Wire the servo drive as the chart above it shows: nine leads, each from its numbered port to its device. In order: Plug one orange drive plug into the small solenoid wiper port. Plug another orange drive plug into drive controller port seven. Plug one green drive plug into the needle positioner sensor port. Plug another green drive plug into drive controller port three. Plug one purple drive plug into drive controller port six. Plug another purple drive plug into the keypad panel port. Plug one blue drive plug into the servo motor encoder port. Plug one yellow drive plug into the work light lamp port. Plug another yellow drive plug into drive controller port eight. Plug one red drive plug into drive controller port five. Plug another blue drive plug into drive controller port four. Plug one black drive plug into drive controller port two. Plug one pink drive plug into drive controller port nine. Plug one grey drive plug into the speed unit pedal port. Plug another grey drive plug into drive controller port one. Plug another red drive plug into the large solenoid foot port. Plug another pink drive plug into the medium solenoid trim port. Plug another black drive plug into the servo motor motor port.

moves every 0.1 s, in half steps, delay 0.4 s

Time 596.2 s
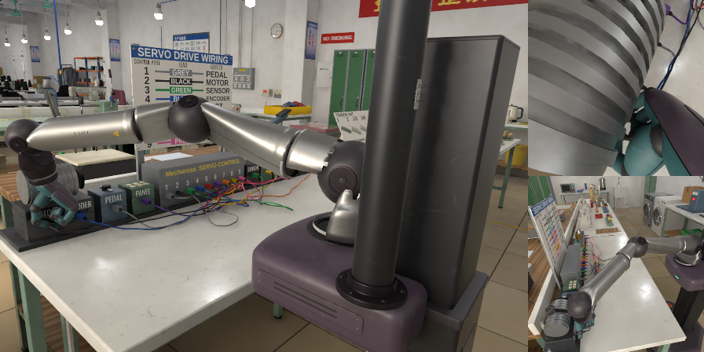C515 R373599450465592483565537566000t516536605i518557607m507545562r490543556l478542551e462529440

hold
hold
hold
R500496506
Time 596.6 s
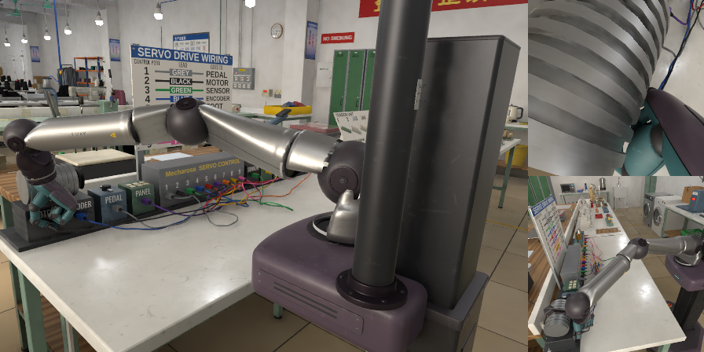C515 R373599450465592483566537566000t515536605i518557608m507545562r490543556l478542551e462530439

R503498503
R504498500499498502500
R508500497
hold
Rt505521487
R505498498
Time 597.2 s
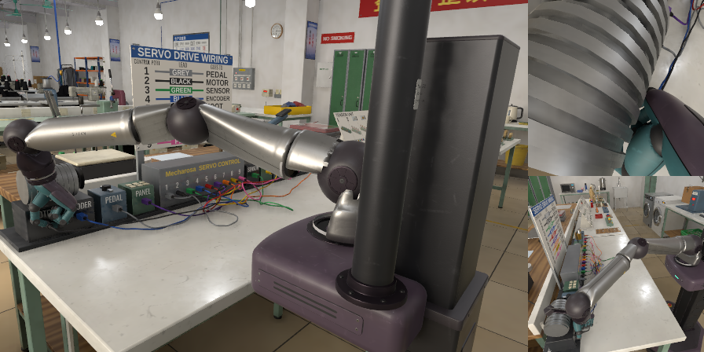C515 R373599450464592484566537566000t515536605i518557608m507545562r490543556l478542551e462530440

hold
hold
R503498499
R502498501t503516491i504484490
Rt501506497i501494497
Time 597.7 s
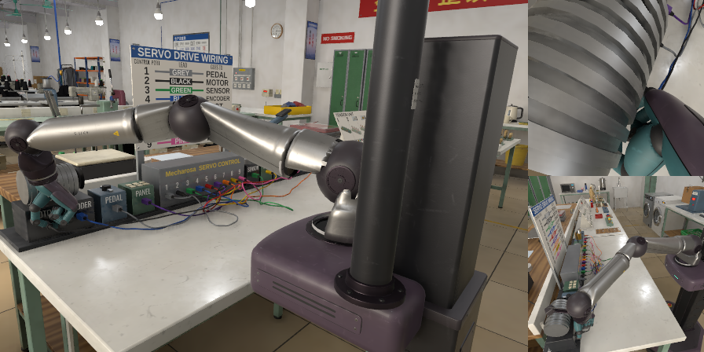C515 R373599450464592483565538566000t516535605i519557608m507545562r490543556l478542551e463529441

Rt500499500i500501500
Rt500497500i499503500
Rt500495500i499504500
Rt501493501i499507499m500499505r500498504l501498502
Rm500498507r500499504l500499503
Rt501499500m499499509r500498507l501498505
R502494501i500500501m499500506r500500504l500499503
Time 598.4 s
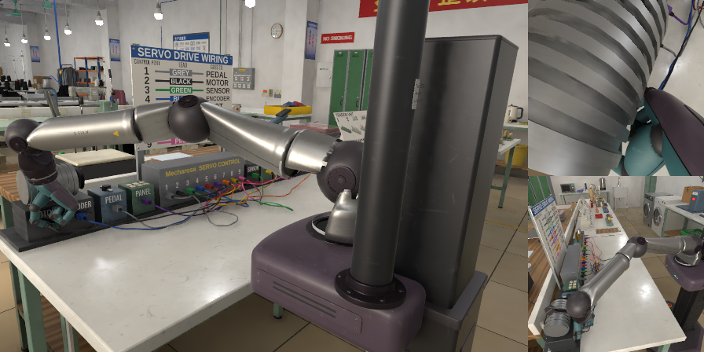C515 R373599450464592483565538566005t516533606i518560608m507545562r490543556l478542551e463529441

R505480498m500501504r500500503l501498503
R509462493504498500500r500500502l500499503
R519454484517498496500
R527456474532496491500m500500501r500500502
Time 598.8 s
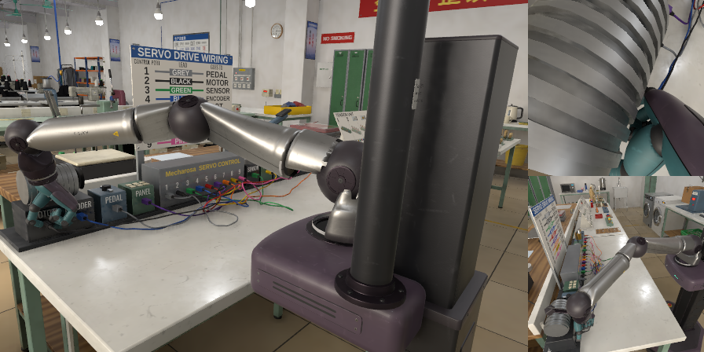C515 R373599450464592483565538566012t517527607i517566607m507543570r490541560l478540554e463529441

R531460465546496486500r500500502l500500501
R535466460555498486500r500499501
R532472463552498488500r500499501
R526478472544500492500
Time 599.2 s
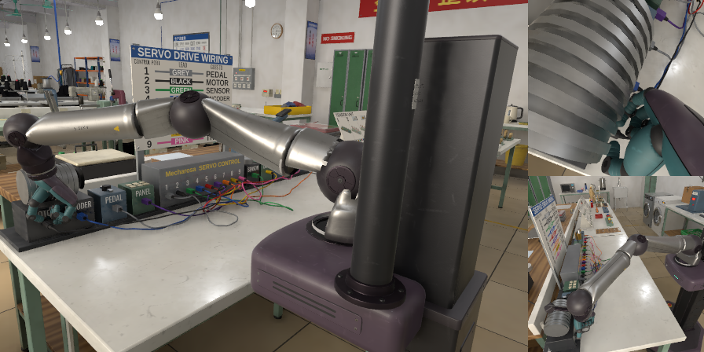C515 R374595449465592485565535567011t517528606i518565608m507544573r490541564l478539558e464526441

R519486484528500494500
hold
hold
hold
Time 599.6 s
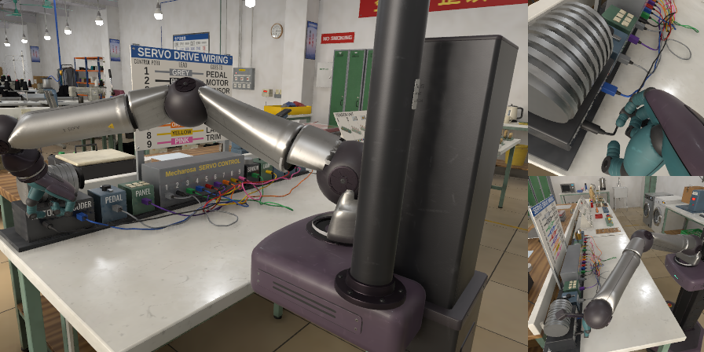C515 R380589443472595514565508576011t517528606i518565608m506543574r490540566l478539559e462518432

hold
R527482491
R553464485
R580442478
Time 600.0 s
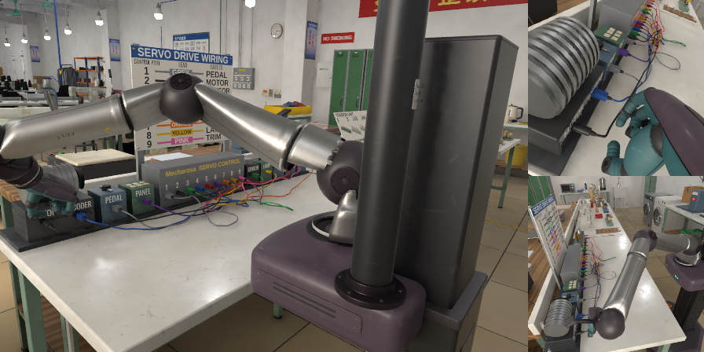C515 R381588442474594522565500576011t517528606i518565608m506543574r490540566l478539559e461518430

R598432477
R610430488
R620436507
R622450545e595424558
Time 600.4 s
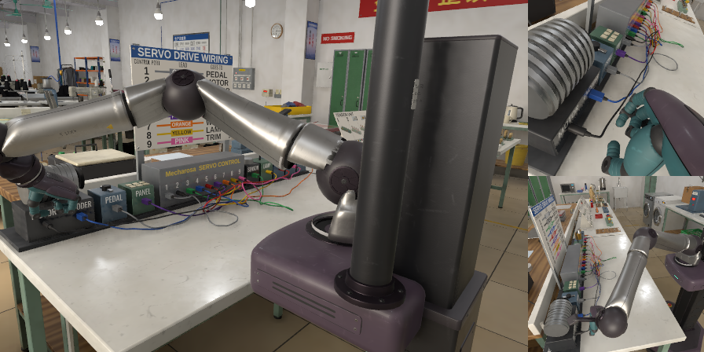C515 R386585441474594522565500576011t517528606i518565608m506543574r490540566l478539559e465511433

R620468578
R615482604
R612490618
R611492622
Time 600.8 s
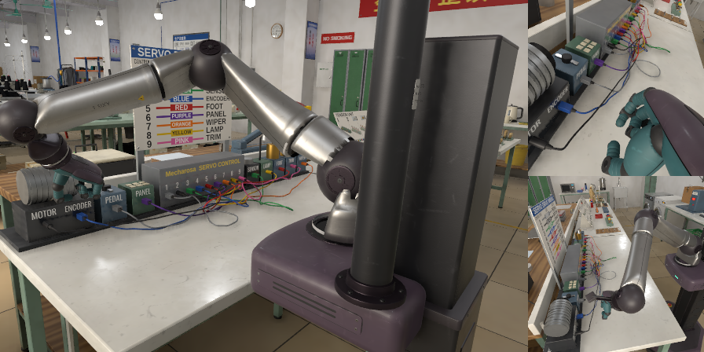C515 R403574440473594522565500576011t517528606i518565608m506543574r490540566l478539559e479496441

R610494624
R609494626e612466532
R607496625
R607496625
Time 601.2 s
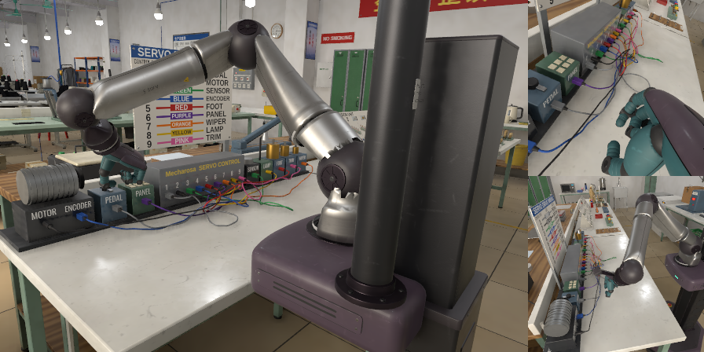C515 R422571456474594522565500576011t517528606i518565608m506543574r490540566l478539559e497487450

R607496625
R608494623
R608494623
R608494623e588490505
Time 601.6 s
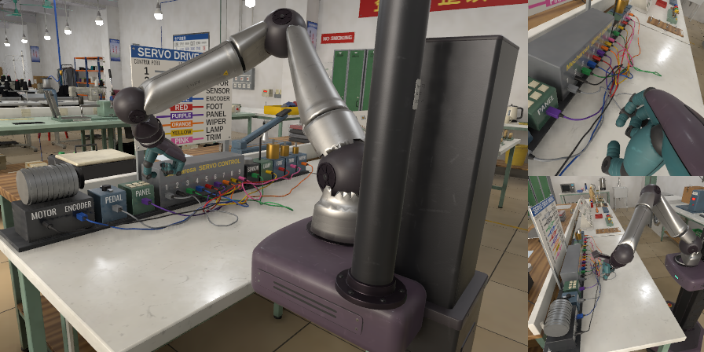C515 R437570475474594522565500576011t517528606i518565608m506543574r490540566l478539559e511483454

R607496625
R607496625
R607496625
R601498624
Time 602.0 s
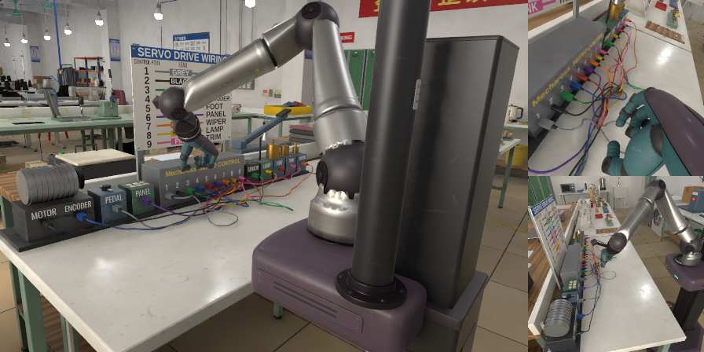C515 R456570498474594522565500576011t517528606i518565608m506543574r490540566l478539559e531478455

R593504623
R579512620e543536532
R565522617
R552528613
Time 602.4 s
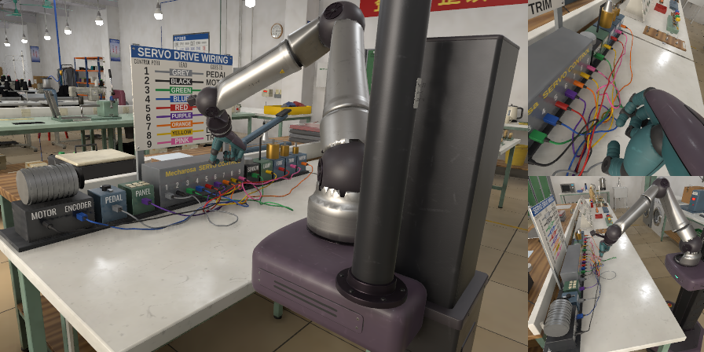C515 R471569516474594522565500576011t517528606i518565608m506543574r490540566l478539559e541478456

R540532609
R532532597
R526528581
R516518552
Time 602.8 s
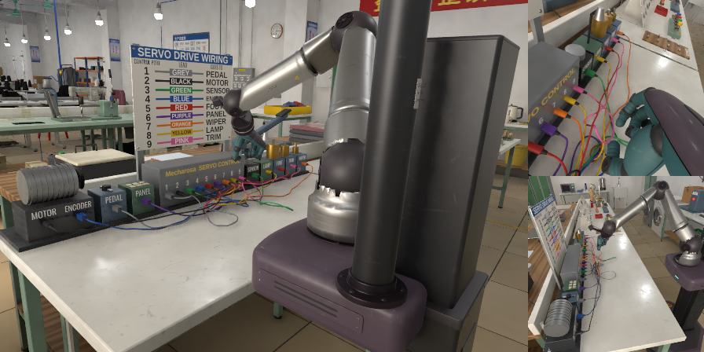C515 R485571536474594522565501576011t517528606i518565608m506543574r490540566l478539559e548483461

R509508525
hold
hold
hold
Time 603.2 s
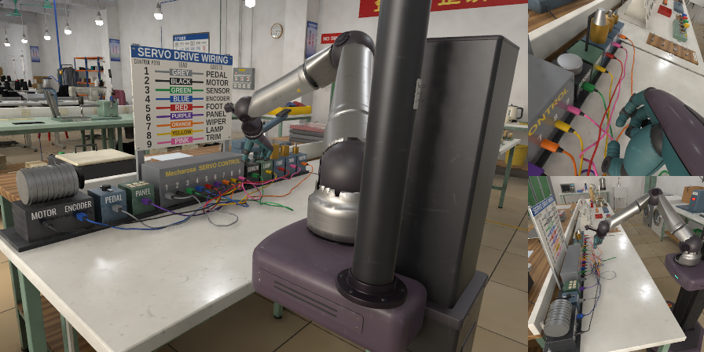C515 R491577555474594522565500576011t517528606i518565608m506543574r490540566l478539559e550493469

hold
hold
R497498497
R498496495
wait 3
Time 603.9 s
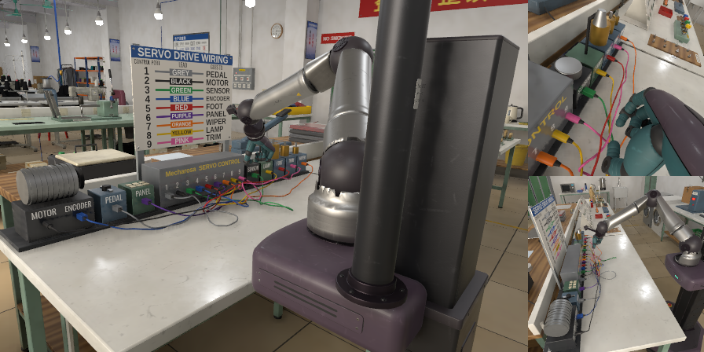C515 R492578557474594522565500576011t517528606i518565608m506543574r490540566l478539559e549493470

hold
R515482484500490500500t499490501i498512499
R533460470500476500500t499487503i498514501
R558436452500462500500t499489502
R571418440500450500500t499494501e605440409
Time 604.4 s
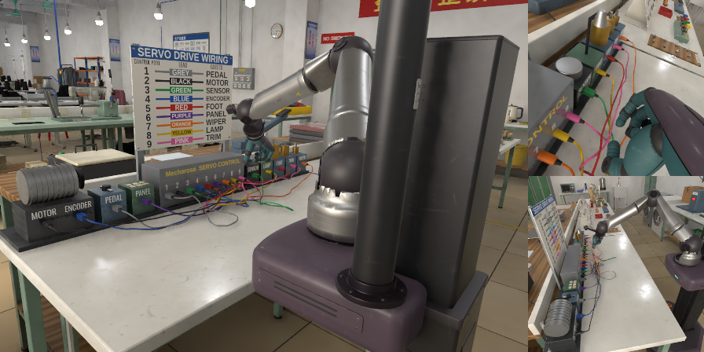C515 R491577557474594522565500576011t517528606i518565608m506543574r490540566l478539559e549493470

R581408433500442500500e618446392
R584402430500440500500e625464386
R582404429500440500500
R579408432500442500500
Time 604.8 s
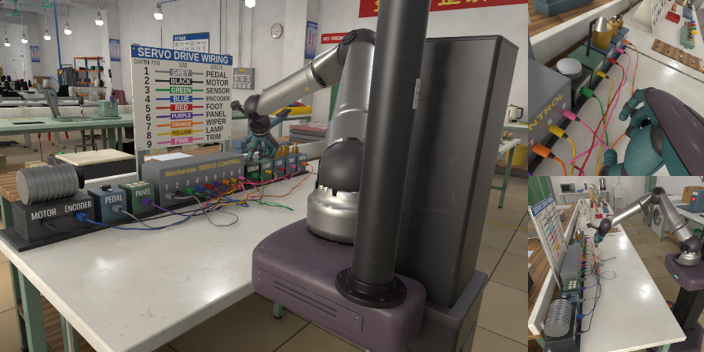C515 R495573553472594519557500582029t516517608i516578609m506544574r490540566l478539559e556488464

R566420442501450503500
R555434455501460503500
R533458470499474502500
R517478485
